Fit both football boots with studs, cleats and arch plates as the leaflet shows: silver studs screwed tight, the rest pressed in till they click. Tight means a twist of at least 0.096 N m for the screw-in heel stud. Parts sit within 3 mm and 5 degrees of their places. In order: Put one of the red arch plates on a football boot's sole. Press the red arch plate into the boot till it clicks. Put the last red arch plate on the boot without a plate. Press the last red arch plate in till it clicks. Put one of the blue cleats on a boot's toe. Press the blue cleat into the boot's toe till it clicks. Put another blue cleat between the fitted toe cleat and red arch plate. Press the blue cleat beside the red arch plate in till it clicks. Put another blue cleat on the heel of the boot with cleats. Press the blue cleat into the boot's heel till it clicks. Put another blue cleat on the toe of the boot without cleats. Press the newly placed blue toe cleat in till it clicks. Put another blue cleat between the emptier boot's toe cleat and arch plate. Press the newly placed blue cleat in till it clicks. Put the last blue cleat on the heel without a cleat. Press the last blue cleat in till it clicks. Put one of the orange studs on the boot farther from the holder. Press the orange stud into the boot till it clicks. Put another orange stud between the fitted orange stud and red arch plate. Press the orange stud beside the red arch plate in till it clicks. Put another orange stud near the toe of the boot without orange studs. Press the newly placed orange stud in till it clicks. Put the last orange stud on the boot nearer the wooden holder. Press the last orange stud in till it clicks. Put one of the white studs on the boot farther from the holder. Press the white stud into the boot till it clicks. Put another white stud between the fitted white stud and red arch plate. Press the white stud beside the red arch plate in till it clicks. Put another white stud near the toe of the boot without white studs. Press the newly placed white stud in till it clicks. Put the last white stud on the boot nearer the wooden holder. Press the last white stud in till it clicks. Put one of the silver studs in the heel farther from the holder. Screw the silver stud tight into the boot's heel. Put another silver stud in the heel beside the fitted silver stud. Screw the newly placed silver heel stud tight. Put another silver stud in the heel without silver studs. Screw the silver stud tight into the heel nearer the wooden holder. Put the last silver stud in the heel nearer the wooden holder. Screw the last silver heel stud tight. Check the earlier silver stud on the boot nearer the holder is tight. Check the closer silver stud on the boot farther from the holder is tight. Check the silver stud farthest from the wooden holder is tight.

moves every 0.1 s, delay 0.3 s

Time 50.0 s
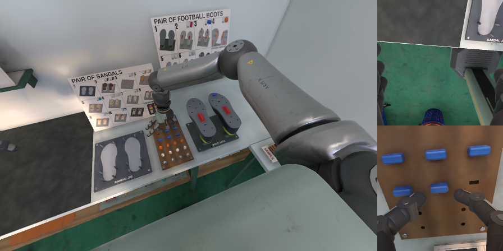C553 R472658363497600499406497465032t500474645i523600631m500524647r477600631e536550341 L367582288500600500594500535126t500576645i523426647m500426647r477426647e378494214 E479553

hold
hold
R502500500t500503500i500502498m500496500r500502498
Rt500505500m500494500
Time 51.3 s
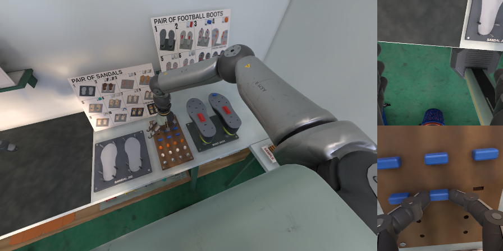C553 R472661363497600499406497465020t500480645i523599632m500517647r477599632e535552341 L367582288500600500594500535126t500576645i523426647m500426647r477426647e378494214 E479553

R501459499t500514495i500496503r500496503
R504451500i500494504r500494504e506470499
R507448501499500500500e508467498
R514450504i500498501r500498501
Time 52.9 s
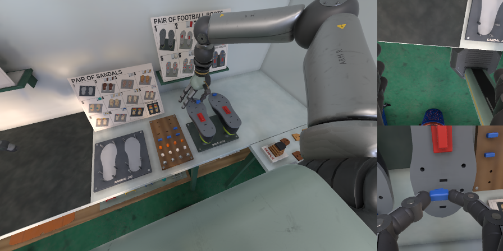C553 R517620380497600498406496465018t500480644i523585642m500516646r477585642e574527337 L367582288500600500594500535126t500576645i523426647m500426647r477426647e378494213 E479553

R540505515i500500499r500500499e513503496
R530509510e508504498
R518512505e502506501
R509509503i500497501r500497501
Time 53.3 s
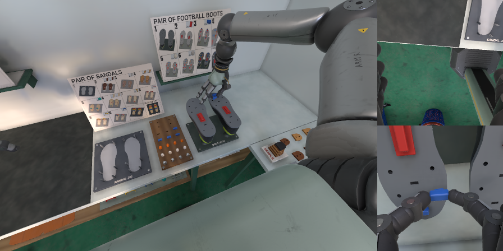C553 R538621388497600499406497465018t500480644i523582644m500516646r477582644e585528334 L366582288500600500594500535126t500576645i523426647m500426647r477426647e378494213 E479553

Ri500495502r500495502
R500500499
hold
R500499498
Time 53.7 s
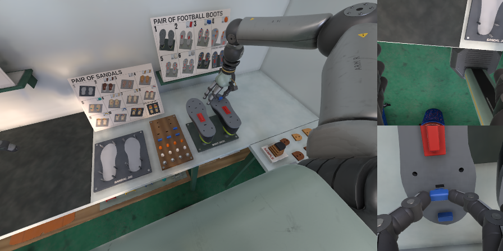C553 R545626390497600499406497465018t500480644i523581643m500516646r477581643e588530333 L366582288500600500594500535126t500576645i523426647m500426647r477426647e378494213 E479553

R500501498
R500504499
R499506499
R500505499
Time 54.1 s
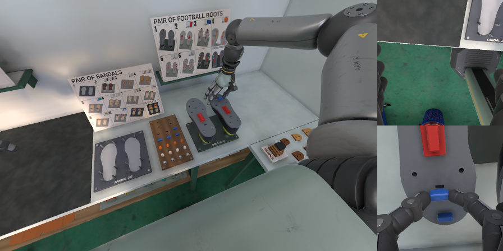C553 R545626390497600499406497465018t500480644i523578645m500516646r477578645e588531334 L367582288500600500594500535126t500576645i523426647m500426647r477426647e378494214 E479553

R500504499
R501504498
R500503498
hold
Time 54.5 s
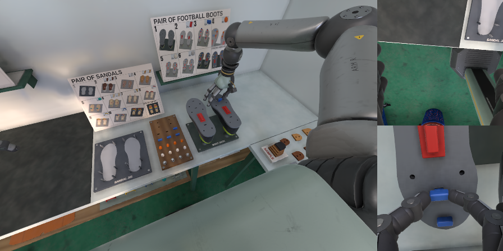C553 R544628390498600499406497465018t500480644i523578645m500516646r477578645e588532334 L366582288500600500594500535126t500576645i523426647m500426647r477426647e378494213 E479553

hold
R501499499
hold
Rt500507498m500489497
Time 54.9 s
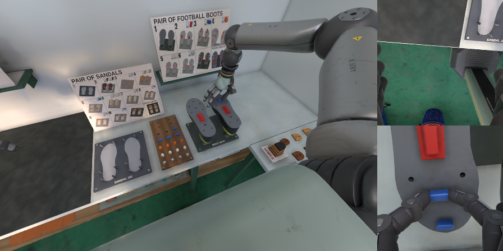C553 R544629390497600499406497465018t500480644i523578645m500516646r477578645e588533334 L366582288500600500594500535126t500576645i523426647m500426647r477426647e378494213 E479553

Rt500499500m500499500
Rm500501500
Rt500499500
Rt500499500m500500499
Rt500499500i500502499m500501500r500502499
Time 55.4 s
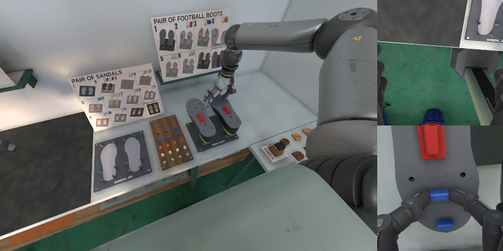C553 R544629390497600499406497465020t500480644i523578645m500517647r477578645e588533334 L366582288500600500594500535126t500576645i523426647m500426647r477426647e378494213 E479553

R500499499t500496500m500504500
Rt500496500m500505500
Rt500497500i500505498r500505498
Rt500499500i500514493r500514493
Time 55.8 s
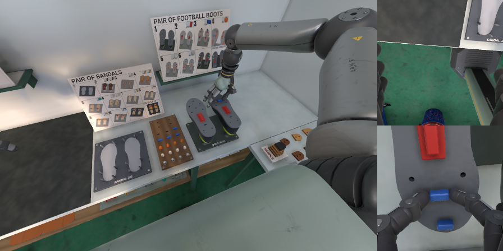C553 R544629390497600499406497465023t500478645i523578645m500519646r477578645e588533334 L366582288500600500594500535126t500576645i523426647m500426647r477426647e378494214 E479553

R500496499i500516490r500516490
R500491498i500514490r500514490
R495489497i500511492r500511492
R488491494
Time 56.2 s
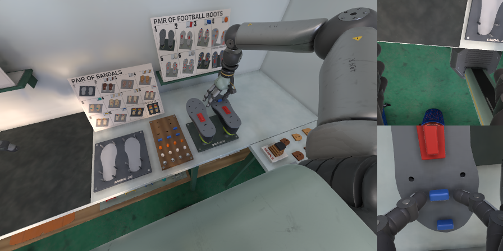C553 R544629390497600499406497465031t500475645i523584642m500523647r477584642e588533334 L366582288500600500594500535126t500576645i523426647m500426647r477426647e378494214 E479553

R486494493i500505496r500505496
R490498495
R494502497
R498507498i500503497r500503497
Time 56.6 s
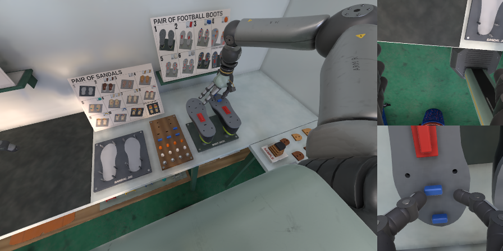C553 R541626389497600499406497465031t500475645i523601631m500523647r477601631e587531334 L366582288500600500594500535126t500576645i523426647m500426647r477426647e378494214 E479553

R501510499
R501513498
R501514498t500498501
R501514498t500498502
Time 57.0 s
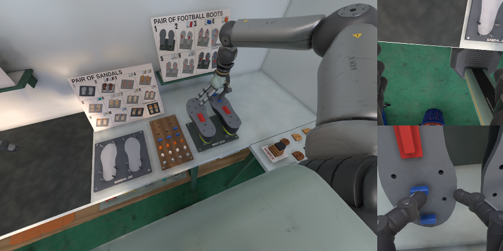C553 R538626388498600499406498465031t500475644i523600632m500523647r477600632e586531335 L367582288500600500594500535126t500576645i523426647m500426647r477426647e378494214 E479553

hold
Rt500498503
hold
R502508498t500497503
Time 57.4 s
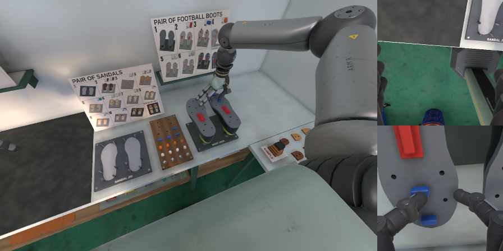C553 R538627389499600501406499465030t500476643i523600631m500523647r477600631e585532336 L366582288500600500593500535126t500576645i523426647m500426647r477426647e378495215 E479553

R502500498t500497503
R495491496t500497503
R485482492e495490499
R471480486t500501500e486488502
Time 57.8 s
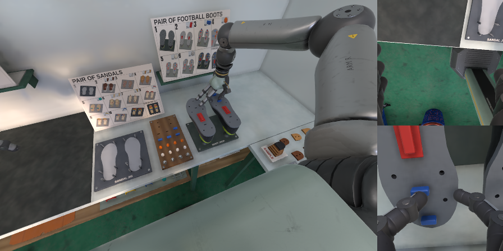C553 R538627389500600500406500465031t500475644i523600631m500523647r477600631e585532336 L366582288500600500594500535126t500576645i523426647m500426647r477426647e378495215 E479553

R460487481t500502499e480493505
R453495480e475497507
R452499481t500501499e470499508
R453500481e468501508
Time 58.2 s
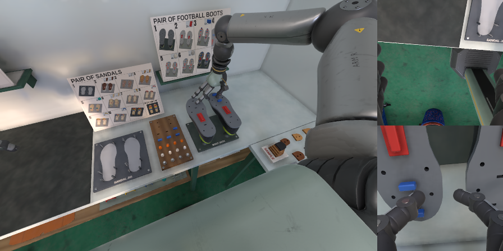C553 R531621385498600499406498465033t500473647i523600631m500523647r477600631e583528335 L366582287500600500594500535126t500576645i523426647m500426647r477426647e378494213 E479553

R454501481e468500506
R454505480
R456511481
R460522483
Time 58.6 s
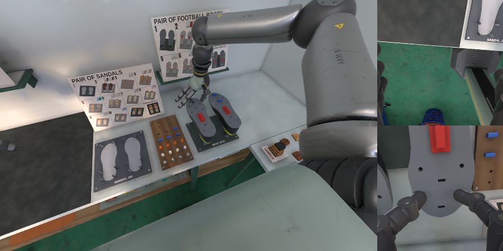C553 R511620377498600499406498465031t500475645i523600631m500524647r477600631e571527338 L367582288500600500594500535126t500576645i523426647m500426647r477426647e378494214 E479553

R467532486
R478541490500500501500
R487546494e482528504
R495544497e485524502
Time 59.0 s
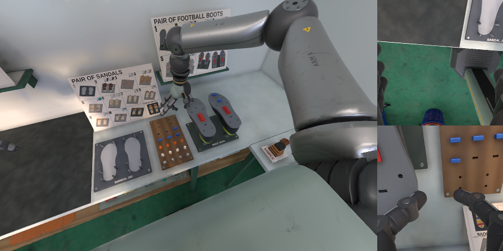C553 R491626370498600499406498465031t500475645i523600631m500524647r477600631e556530341 L367582288500600500594500535126t500576645i523426647m500426647r477426647e378494214 E479553

R499538498
R501530499
R502521500
R502513499
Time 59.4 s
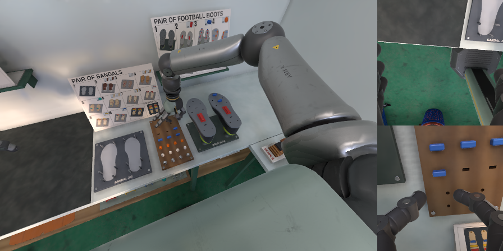C553 R483645367498600499406498465031t500475645i523600631m500524647r477600631e547541342 L367582288500600500594500535126t500576645i523426647m500426647r477426647e378494213 E479553

R502505499
hold
hold
hold
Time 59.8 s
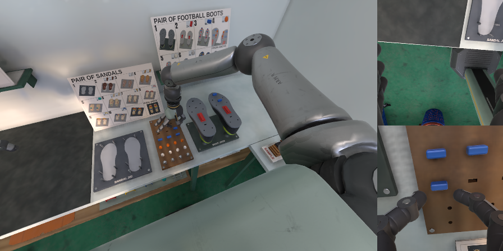C553 R483655367498600499406497465031t500475645i523600631m500524647r477600631e546547343 L367581287500600500594500535126t500576645i523426647m500426647r477426647e379494213 E479553

R500505500
R500512500
R501512499
R502509499
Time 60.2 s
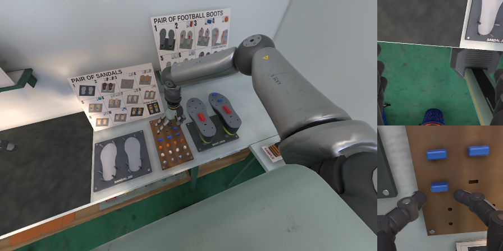C553 R483656367497600499406497465031t500475645i523600631m500524647r477600631e546547343 L367582288500600500594500535126t500576645i523426647m500426647r477426647e379494213 E479553

R502505499
hold
hold
Rt500504500i500502498m500497500r500502498
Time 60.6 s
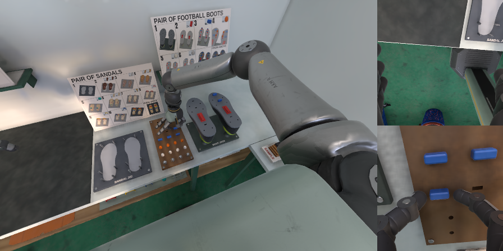C553 R483661367498600499406497465031t500475645i523600631m500524647r477600631e545551343 L367582288500600500594500535126t500576645i523426647m500426647r477426647e379494213 E479553

Rt500506500m500495500
hold
Rt500506500m500495500
Rt500503499m500497499
Rt500509496i500501499m500486495r500501499
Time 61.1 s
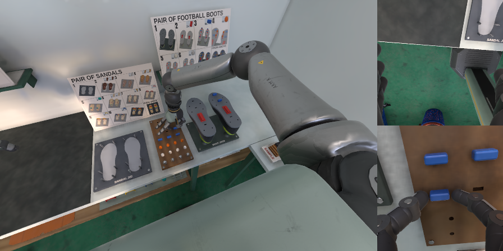C553 R483661367497600499406497465027t500477645i523600632m500521647r477600632e545551343 L367582288500600500594500535126t500576645i523426647m500426647r477426647e379494213 E479553

Rt500515494i500497502m500477490r500497502
Rt500515494i500494504m500477490r500494505
R501494499t500515494i500494505m500477490r500494505
R501486499i500496503r500496503
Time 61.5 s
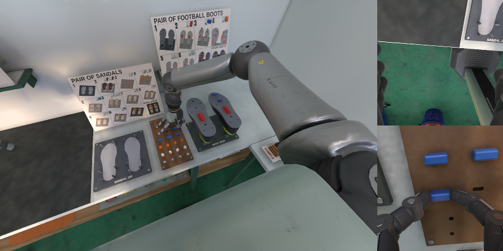C553 R483661367497600499406497465020t500481645i523599632m500518646r477600632e545551343 L367582288500600500594500535126t500576645i523426647m500426647r477426647e379494213 E479553

R501474500m500479491r500496502
R502463499i500498501r500497502
R503455499t500514495r500497502e504471498
R505450499i500498501r500495503e506468497
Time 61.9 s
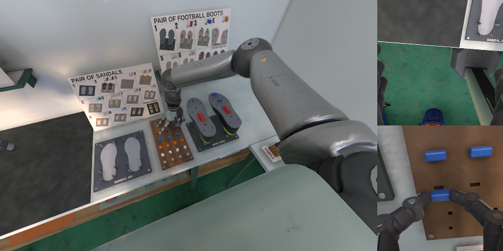C553 R483657367497600499406497465018t500481644i523591639m500517646r477592638e546549343 L367582287500600500594500535126t500576645i523426647m500426647r477426647e379494213 E479553

R511451499i500496502r500496502
R520453498499500500500
R531461497i500496502r500497501
R541470497i500495502m500480492r500496502
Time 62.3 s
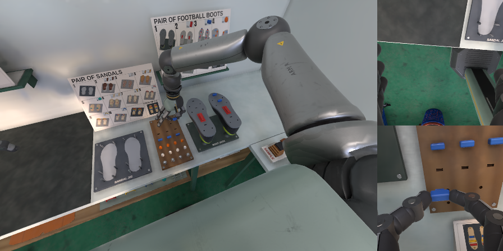C553 R485637367497600500406497465018t500481644i523588640m500517646r477587641e550538342 L367582287500600500594500535126t500576645i523426647m500426647r477426647e378494213 E479553

R548481497
R552490497t500513495i500495502r500495502
R553496497e543498489
R553499497e542500487
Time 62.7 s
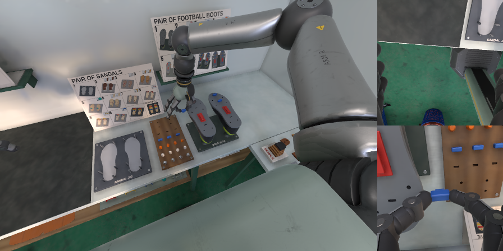C553 R499622366497600499406497465018t500482644i523582643m500517646r477583643e564528340 L367582288500600500594500535126t500576645i523426647m500426647r477426647e378494214 E479553

R552500496e541502485
R551500496i500498501r500499500
R552499497
R553500497
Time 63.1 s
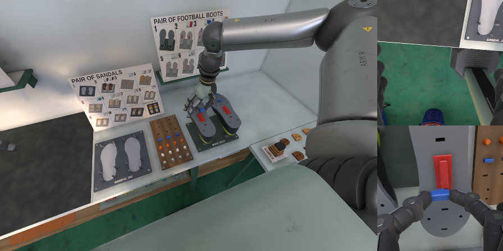C553 R519620365497600499406497465018t500482644i523579644m500517646r477578645e585528334 L366582288500600500594500535126t500576645i523426647m500426647r477426647e378494214 E479553

R547502497
R540506497
R529509498
R517511498
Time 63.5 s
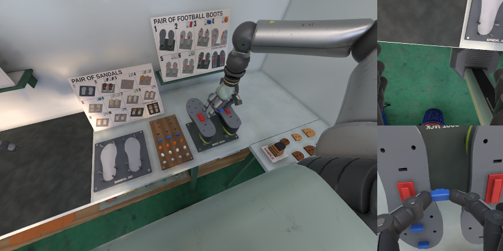C553 R544620363497600499406496465018t500482644i523578645m500517646r477577645e603531325 L366582288500600500594500535126t500576645i523426647m500426647r477426647e378494214 E479553

R508509498e501501499
R503504499501501499500
hold
hold
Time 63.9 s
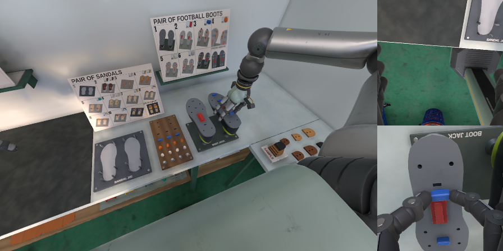C553 R554625362497600498406496465018t500482644i523577645m500517646r477577645e612535319 L366582288500600500594500535126t500576645i523426647m500426647r477426647e378494214 E479553

hold
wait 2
R499500499
hold
R499499499
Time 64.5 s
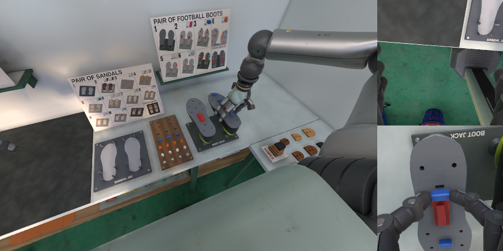C553 R555625362497600499406497466018t500482644i523577645m500517646r477577645e612535319 L366582288500600500594500535126t500576645i523426647m500426647r477426647e378494214 E479553

hold
hold
R501503499
R502506500500499500500
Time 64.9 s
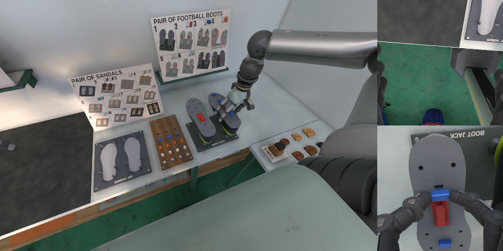C553 R555626362498600499406497466018t500482644i523577645m500517646r477577645e612535319 L366582288500600500594500535126t500576645i523426647m500426647r477426647e378494214 E479553

R502506500
R501505499
R500504499
R500503499
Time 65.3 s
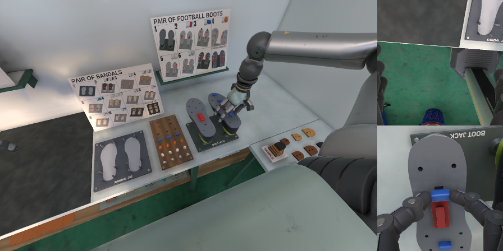C553 R555627363498600499406497465018t500482644i523577645m500517646r477577645e612535320 L366582288500600500594500535126t500576645i523426647m500426647r477426647e378494214 E479553

hold
hold
hold
Rt500506498m500490497
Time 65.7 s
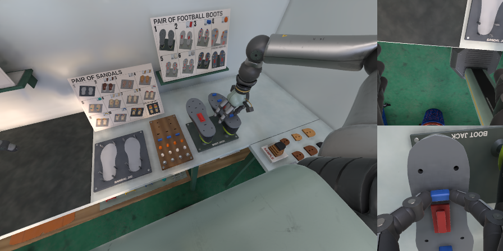C553 R555629363498600499406497465018t500482644i523577645m500517646r477577645e612536320 L366582288500600500594500535126t500576645i523426647m500426647r477426647e378494214 E479553

Rt500501500m500499500
Rt500499500m500501500
R500500499
Rt500499500
Rt500499500i500502499m500501500r500502499
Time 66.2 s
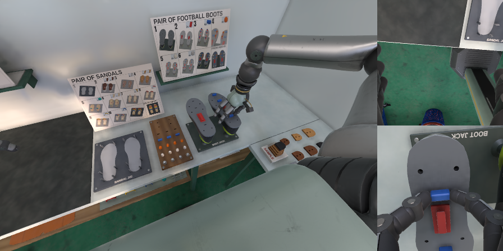C553 R555629363498600499406497465020t500481645i523577645m500519647r477577645e612536320 L366582288500600500594500535126t500576645i523426647m500426647r477426647e378494214 E479553

Rt500495500i500503499m500504500r500503499
Rm500505500
Ri500505498m500503500r500505498
Ri500513493r500512494
